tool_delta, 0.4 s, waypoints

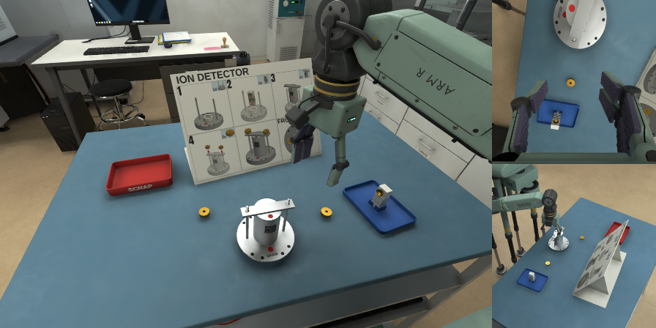R 135 300 353, 0 100 0, -53 0 85, 74. Base. Head -9 40. Camera 488, 0 64 77, 100 0 0

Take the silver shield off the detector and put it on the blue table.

R586512497500501533500 B500500500 E500500
